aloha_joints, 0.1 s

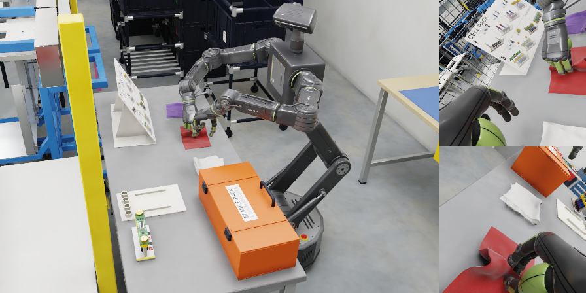R joints 75 24 -86 81 100 -55 -40, 496 9 31, 1 0 -100, 2 100 0, 0, tips 16 42 122, 23 58 124, 6 57 124, -10 43 56, -22 42 51. L joints 105 66 -99 103 103 -54 -10, 503 251 189, 3 -3 -100, -71 70 -4, 44, tips 15 -17 124, 24 -77 125, 6 -76 125, -10 -40 66, -22 -39 59. Torso joints 419. Base. Camera 911 1927 1257, -23 -80 -55, -97 25 3
[1.829, 1.144, -1.727, 1.792, 1.802, -0.941, -0.171, 0.46, 0.015, -0.017, 0.124, 0.024, -0.077, 0.125, 0.006, -0.076, 0.125, -0.010, -0.040, 0.066, -0.022, -0.039, 0.059, 1.315, 0.417, -1.500, 1.408, 1.737, -0.967, -0.704, 0.00, 0.016, 0.042, 0.122, 0.023, 0.058, 0.124, 0.006, 0.057, 0.124, -0.010, 0.043, 0.056, -0.022, 0.042, 0.051, 0.419, 0.000, 0.000, 0.000]

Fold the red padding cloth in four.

[1.828, 1.144, -1.727, 1.792, 1.802, -0.940, -0.171, 0.46, 0.015, -0.017, 0.124, 0.024, -0.077, 0.125, 0.006, -0.076, 0.125, -0.010, -0.040, 0.066, -0.021, -0.039, 0.059, 1.327, 0.419, -1.492, 1.413, 1.742, -0.980, -0.695, 0.00, 0.018, 0.057, 0.116, 0.022, 0.051, 0.122, 0.005, 0.051, 0.121, -0.010, 0.043, 0.056, -0.021, 0.041, 0.051, 0.419, 0.000, 0.000, 0.000]
